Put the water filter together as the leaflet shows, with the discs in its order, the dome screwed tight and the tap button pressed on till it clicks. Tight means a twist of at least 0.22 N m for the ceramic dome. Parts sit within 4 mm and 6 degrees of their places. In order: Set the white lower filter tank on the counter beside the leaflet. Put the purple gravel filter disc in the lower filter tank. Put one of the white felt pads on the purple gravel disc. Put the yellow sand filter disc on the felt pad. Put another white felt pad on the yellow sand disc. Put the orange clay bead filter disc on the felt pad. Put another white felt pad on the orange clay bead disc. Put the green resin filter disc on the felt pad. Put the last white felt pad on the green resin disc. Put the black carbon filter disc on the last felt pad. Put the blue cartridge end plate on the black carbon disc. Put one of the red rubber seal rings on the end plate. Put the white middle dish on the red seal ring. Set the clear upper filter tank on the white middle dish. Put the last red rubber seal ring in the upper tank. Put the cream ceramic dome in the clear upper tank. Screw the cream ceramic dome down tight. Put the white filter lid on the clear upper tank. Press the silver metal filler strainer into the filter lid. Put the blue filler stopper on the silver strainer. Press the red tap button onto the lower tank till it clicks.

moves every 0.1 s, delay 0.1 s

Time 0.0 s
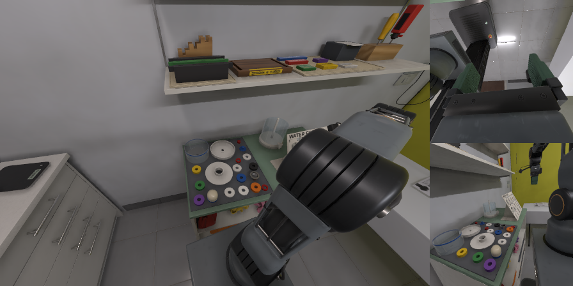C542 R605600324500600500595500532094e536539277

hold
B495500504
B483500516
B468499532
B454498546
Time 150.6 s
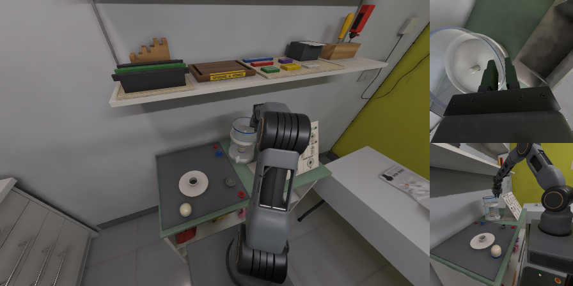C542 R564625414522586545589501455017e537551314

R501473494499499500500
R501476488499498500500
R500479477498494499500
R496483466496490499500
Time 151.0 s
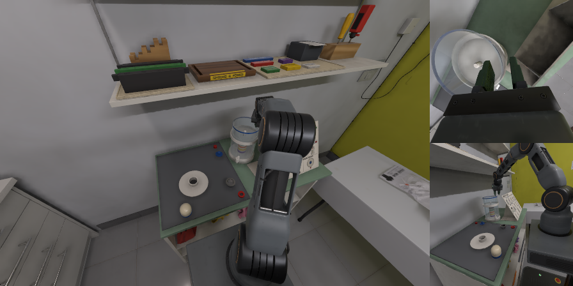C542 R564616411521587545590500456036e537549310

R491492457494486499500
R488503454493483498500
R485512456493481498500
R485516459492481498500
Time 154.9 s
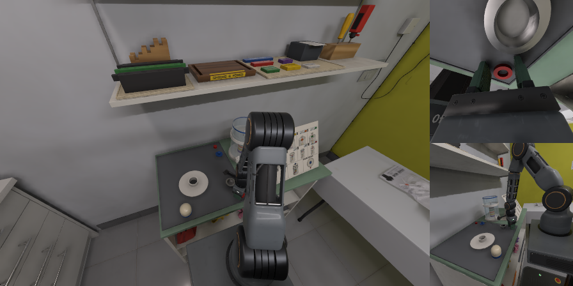C542 R533683347500600500553500585046e531554319

hold
hold
hold
hold
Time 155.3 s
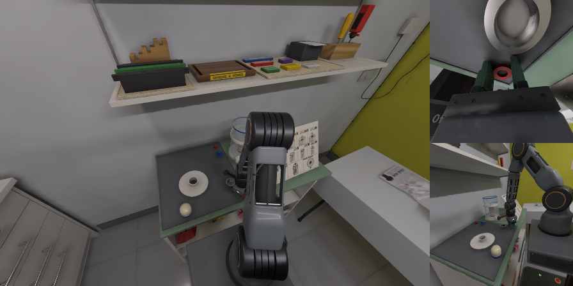C542 R533683347500600499553500585033e531554319

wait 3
R501492503501501500500
R501483507501502501500
R502472514501505503500
R504464522502507505500
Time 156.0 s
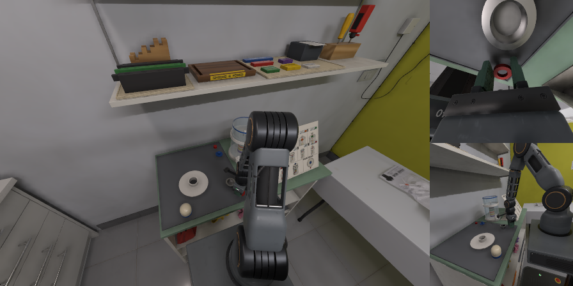C542 R533679349499600500554500584033e531552316

R505457528503509506500
R505453531504510507500
R504452532504510508500
R504452532503510508500
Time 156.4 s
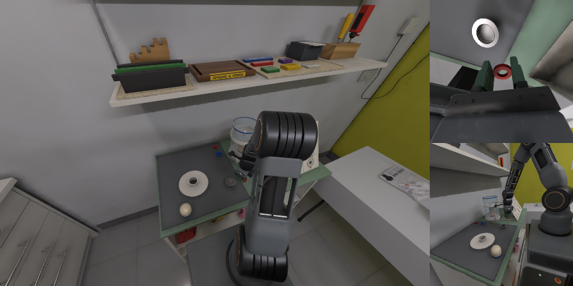C542 R535660360490599506565502576033e533546306

R505452533503510509500
R505453533504510509500
R505456532504509509500
R505459530504508509500
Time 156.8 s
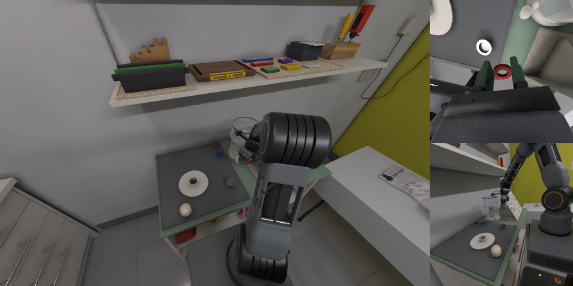C542 R537640374479597513575507566033e534544300

R505464528504508509500
R506469525503507508500
R506472525503506507500
R506474526503506506500
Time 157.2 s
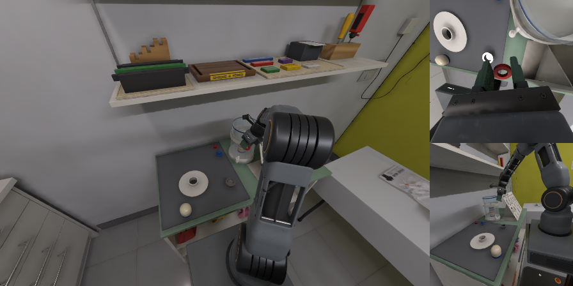C542 R539626385470593521580513559033e536544300

R506476528504506506500
R507479530504506506500
R508483532503506506500
R508488534502506505500
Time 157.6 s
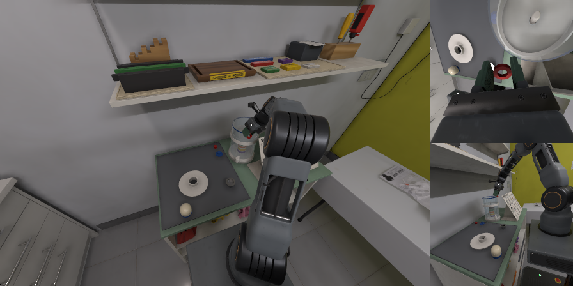C542 R542616397464589528583517552033e538546304

R507496535501506503500
R506504534498506500500
R505514530494506495500
R503522526491505491500
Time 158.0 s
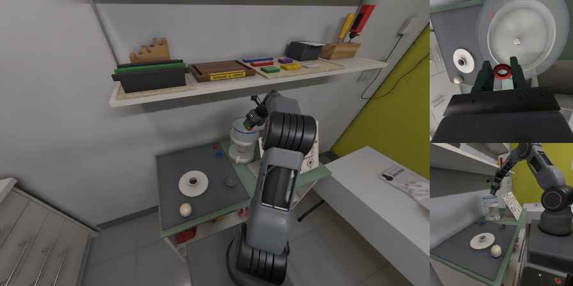C542 R545615411464589529587520545033e541552315

R500523522489504489500
R499519518487504487500
R499512515487504486500
R498508514488503486500
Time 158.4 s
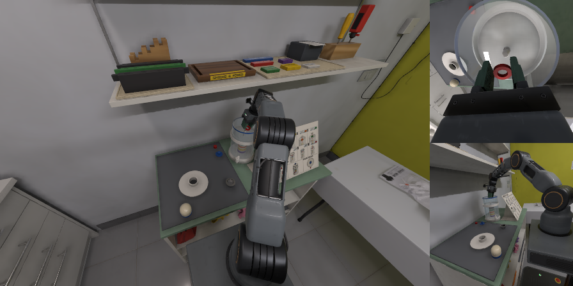C542 R546623419481597515592513536033e540563328

R498506512489503487500
R497507509490502488500
R498511505494501493500
R499515502
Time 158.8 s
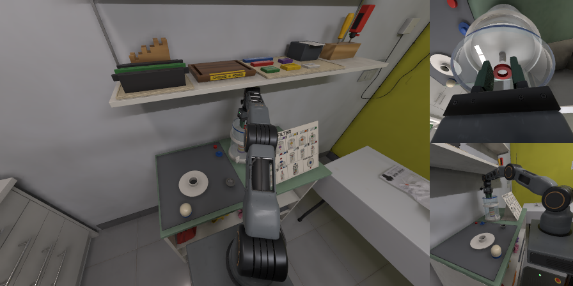C542 R545626424499600500595501532033e537577339

R500511500
R500505500
hold
hold
hold
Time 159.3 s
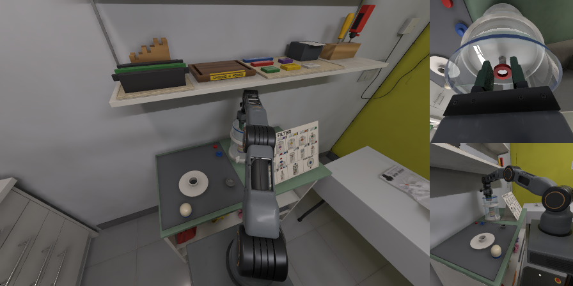C542 R545630424499600500595501532033e536580340

hold
R500503500500500499500
R500506499499500499500
R499509499
R500511500
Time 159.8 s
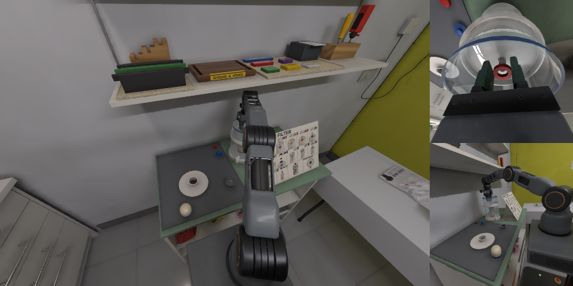C542 R545632424500600499595500532033e536580341

R500514500
R500515500
R500510500
R500504500
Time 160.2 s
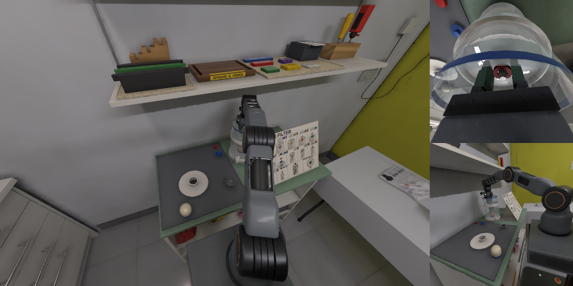C542 R545637424500600498595500532033e536581341

hold
hold
R500499500500500500514
R500499500500500500511
hold
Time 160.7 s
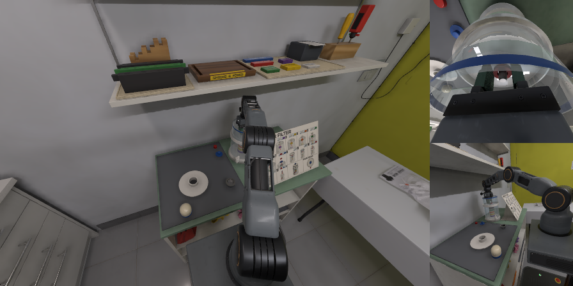C542 R545638424500600499595500532033e536581341

R500500500
hold
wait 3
R500489500500500500527
R500479500501500501500
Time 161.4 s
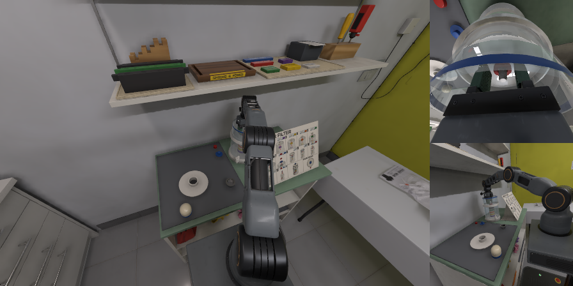C542 R545638424500600499595500532044e536581341

R502476497505501504500
R504481494509501508500
R505482490512501510500
R505481488513501512500
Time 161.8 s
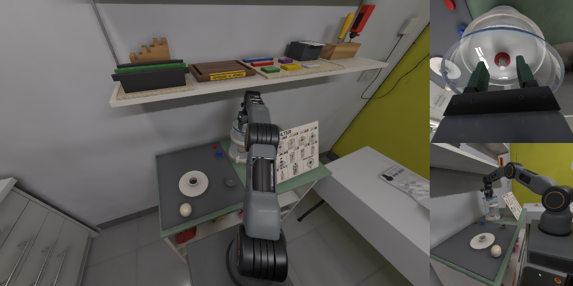C542 R545630423494600505595504531058e537574337

R503478485514501513500
R501477482514501512500
R495478477512500509500
R488481474509500506500
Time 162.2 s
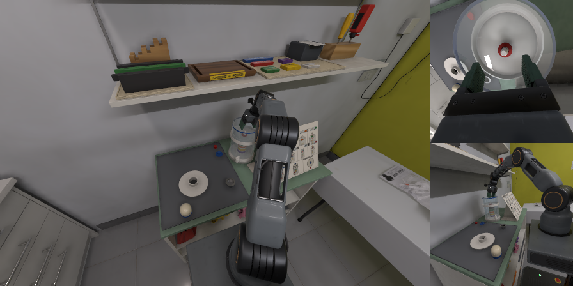C542 R547621417478594525594514531071e540559323

R483485473505500503500
R480488473502500501500
R477493473500499499500
R476499473499499497500
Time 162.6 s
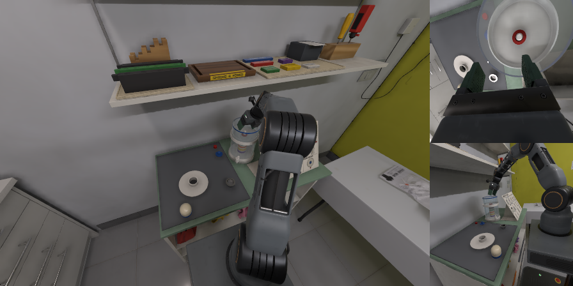C542 R540614406473590534593516533071e537548309

R476505473498499497500
R476509473497500497500
R475513471496500497500
R472516469495500497500
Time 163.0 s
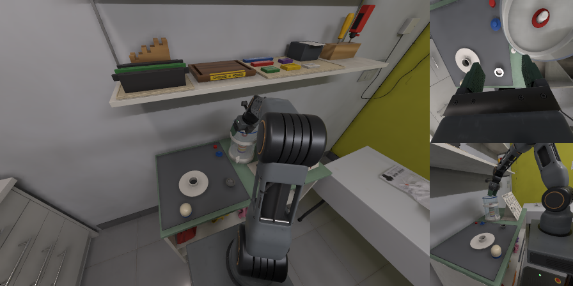C542 R530616395476592532594513533071e532543299

R468520466495499496500
R466523463494499495500
R465524461494499496500
R465525461494500496500
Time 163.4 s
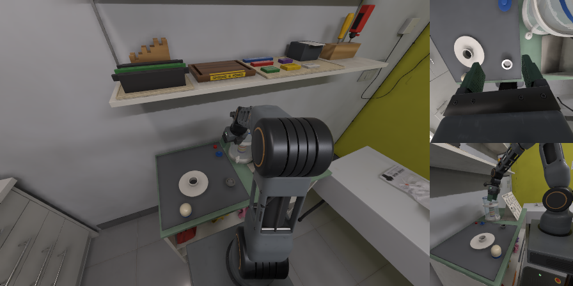C542 R517624381482595525594509533071e528541292

R466526462494500496500
R466526462494500496500
R466526462495500497500
R465526462495500497500
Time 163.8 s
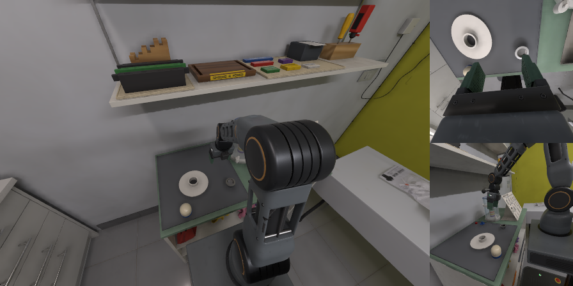C542 R503635365488598517595506532071e525540287

R465527463495500497500
R465527463495499497500
R465527463495499497500
R465527463495500497500
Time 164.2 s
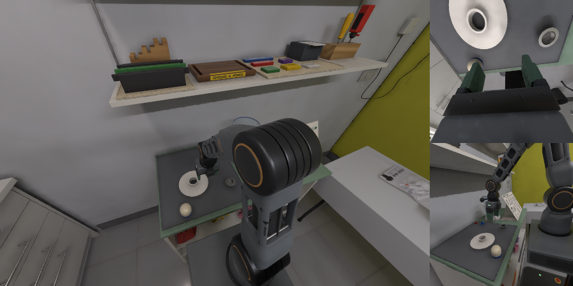C542 R488646349493599511595503532071e520540288

R465527463495500497500
R466527464495500498500
R467527465495500498500
R470525469496501498500
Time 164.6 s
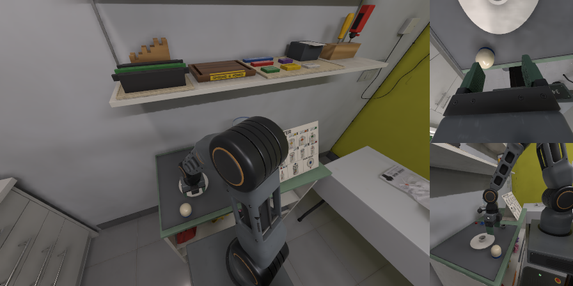C542 R474657334498600504595501532071e511543291

R478519477497500499500
R487513487498500500500
R494507495499500500500
hold
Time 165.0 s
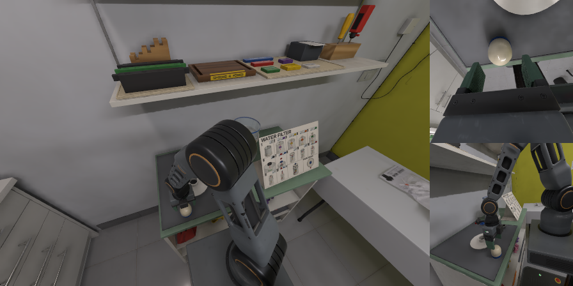C542 R465666324500600500595500532071e502546294

hold
hold
hold
R500510500
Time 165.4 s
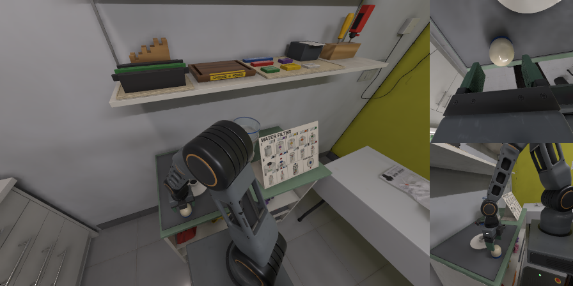C542 R464666324500600500595500531071e501547294

R501520500
R501526500
R501525500
R500523500
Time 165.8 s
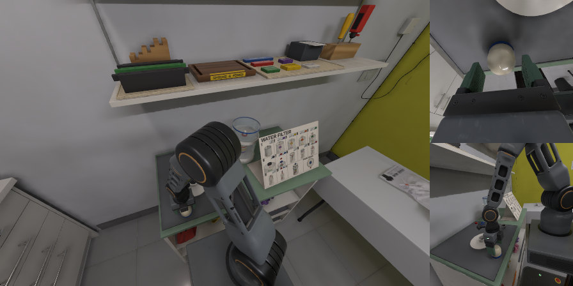C542 R464674324500600500595500531071e497550297

R500518500
R500510500
hold
hold
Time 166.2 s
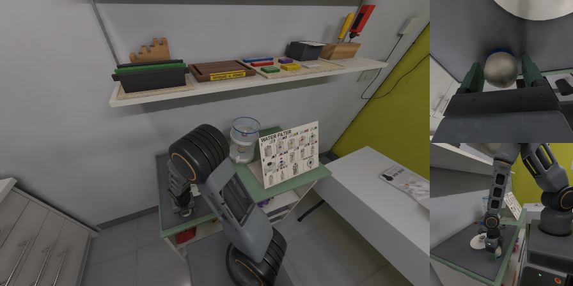C542 R464681324500600500595500531071e492554302

hold
R500500500
hold
hold
R500500500500500500472
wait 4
